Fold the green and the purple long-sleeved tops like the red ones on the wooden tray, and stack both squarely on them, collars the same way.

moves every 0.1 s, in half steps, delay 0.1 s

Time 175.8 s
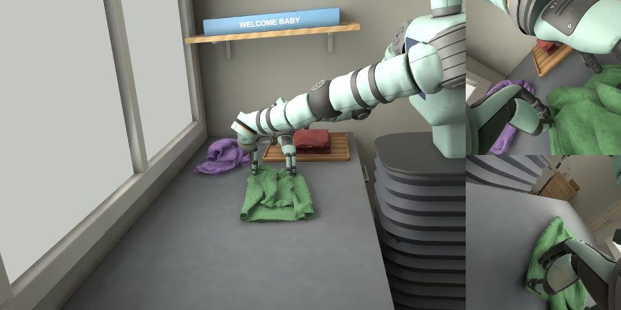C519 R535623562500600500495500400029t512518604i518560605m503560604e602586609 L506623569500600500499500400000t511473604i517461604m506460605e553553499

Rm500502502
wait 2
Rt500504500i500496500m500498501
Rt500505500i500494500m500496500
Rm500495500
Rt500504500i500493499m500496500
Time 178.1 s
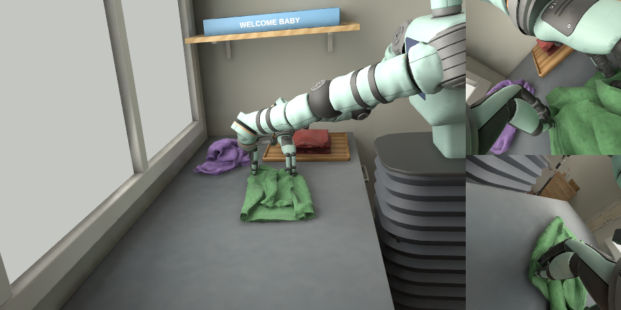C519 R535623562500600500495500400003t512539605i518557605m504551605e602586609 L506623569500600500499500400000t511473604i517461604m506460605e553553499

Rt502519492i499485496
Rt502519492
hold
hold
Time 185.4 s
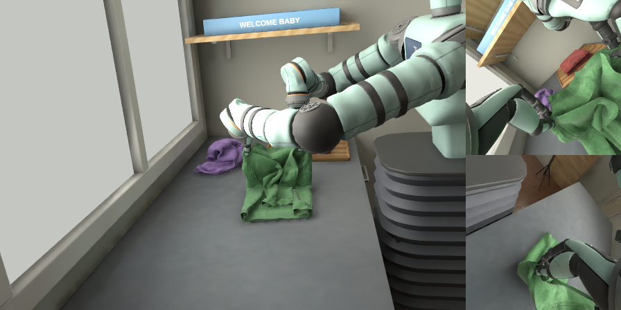C519 R542593533506594534486534407000t513541604i517552605m504550605e572565602 L502593532500594534499534406000t512473604i517461604m506460605e535552433

R499508459507500498500 L499506457509502499500
R499510459507500498500 L499510459509500499500
R498510461507500498500 L499512459508500501500
R498512461507500498500 L499512459506500500500
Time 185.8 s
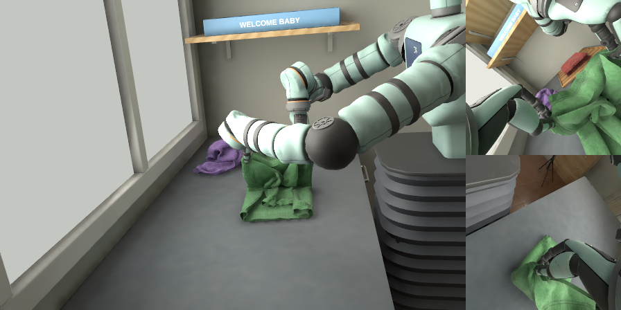C519 R541595524507591540486540410000t513541604i517552605m504550605e566563593 L501595523500591541499541409000t512473604i517461604m506460605e540557425

R497514463506500500500e487506455 L498514461507500498500
R498514465506500500500e491508456 L499514463509500499500
R500516466508500501500e491504456 L501516464508500501500
R498518465508500501500 L499518463508500501500
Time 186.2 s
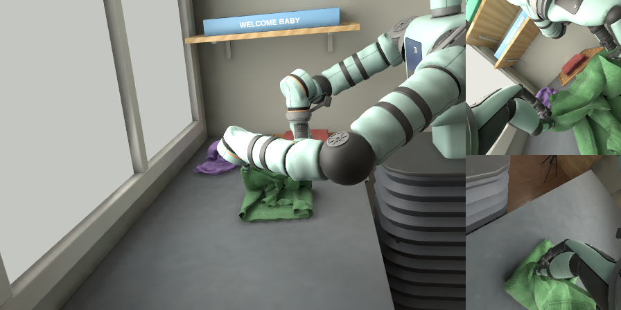C519 R540599515508589545486546412000t513541604i517552605m504550605e563563583 L500599514501589546499546411000t512473604i517461604m506460605e545563419

R500522466507500498500 L498522465508500501500
R499526468507500498500 L499526468506500500500
R499528470506500500500 L501528470506500500500
R500526472504500500500 L501528470506500500500
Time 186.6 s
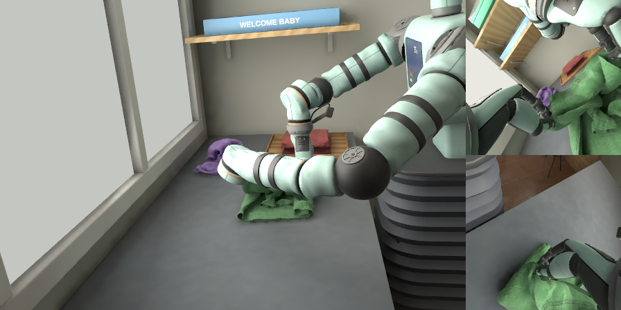C519 R540604508509585551487552416000t513541604i517552605m504550605e561564573 L499604506500586551499551414000t512473604i517461604m506460605e550568416

R501526475504500500500 L500526472506500500500
R500526477504500500500 L500526477504500500500
R499524480504500501500 L500524483504500500500
R499522485 L499522487
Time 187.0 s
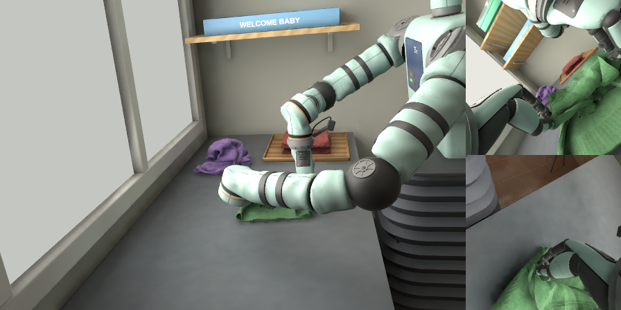C519 R539611502510583555487556418000t513541604i517552605m504550605e562566565 L499611500501583555499555417000t512473604i517461604m506460605e554573415

R502518490502498501500 L502518490502500501500e508518512
R502512494 L503514493
R501508496 L502506494
R501504496500500500500 L501502496500500500500
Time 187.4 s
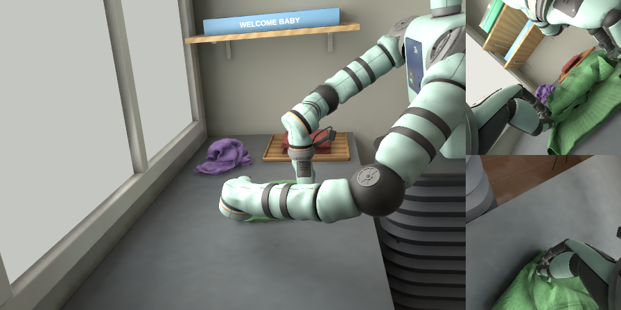C519 R539615499509582557488557419000t513541604i517552605m504550605e563567561 L499615497501582557499557418000t512473604i517461604m506460605e556577417

hold
hold
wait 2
R503498503
R502498505 L502496505
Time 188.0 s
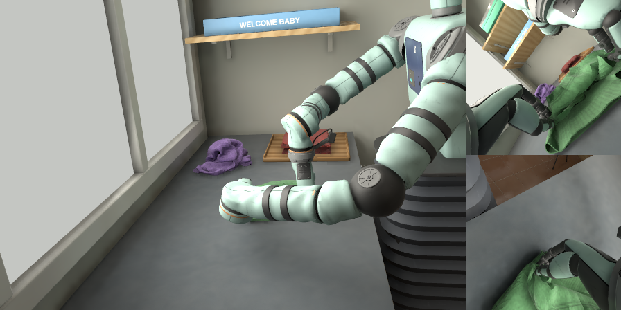C519 R539616498509582557488557419000t513541604i517552605m504550605e563567560 L499616496501582557499557418000t512473604i517461604m506460605e556577417

R502496505
R503496503
hold
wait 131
R502498501504502500500 L502496501504500500500
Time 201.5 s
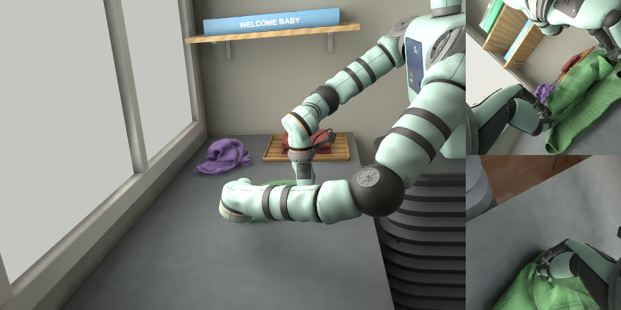C519 R539616499509582557488557419000t513541604i517552605m504550605e563568561 L499616497501582557499557418000t512473604i517461604m506460605e556577417

R500498500511504500500 L503496499506500500500
R500496500516504497500 L504496500511500500500e510520512
R498496499519506496500 L504494500515500499500
R499498497520506497500e488466459 L503494499515500499500e512522519
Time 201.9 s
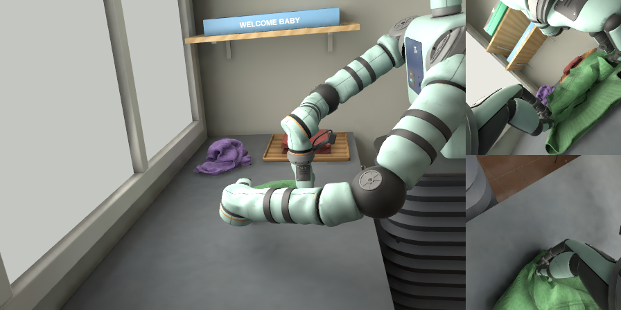C519 R538616499511577562486563424000t513541604i517552605m504550605e562565557 L499616497501579562499562421000t512473604i517461604m506460605e558579419

R499498497521506495500e487456456 L503494499515500501500
R498498499521506495500e492460454 L504494500515500501500
R498498499521506495500e498466450 L504496500515500499500e509518523
R498498499521506495500e504470446 L503496499515500499500
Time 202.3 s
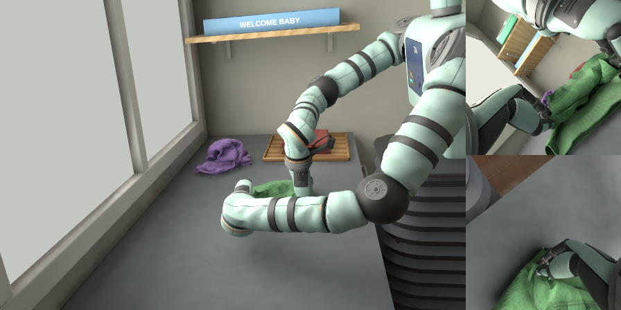C519 R538616499517566574486576436000t513540604i517552605m504550605e560557548 L499615497501571570499570429000t512473604i517461604m506460605e560583421

R498498499519506496500 L504494500515500499500e506514524
R500496500514506497500 L504494500513500501500
L502496501508500501500
R504498501502500501500 Le499506513
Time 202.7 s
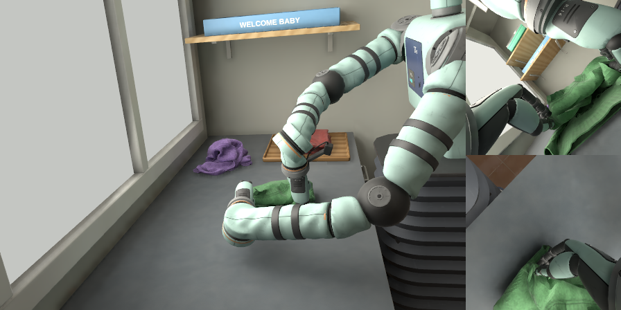C519 R537616498523554581486584448000t513540604i517552605m504550605e562553537 L499614496501562578499578438000t512473604i517461604m506460605e562586426

R501498503502500501500
L504496501
hold
R504496501
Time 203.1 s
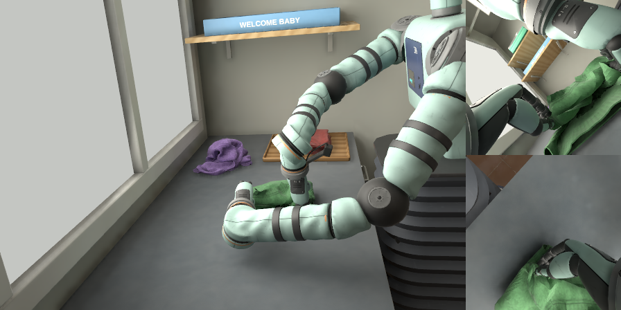C519 R537616498523552582486585450000t513540604i517552605m504550605e562553536 L499614496501561579499579439000t512473604i517461604m506460605e562587427

hold
hold
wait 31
Rt502517492i500490496 Lt503479493i499510495m498506497
Rt501505497i500494498m500497499 Lt502487497i500501499m498499499
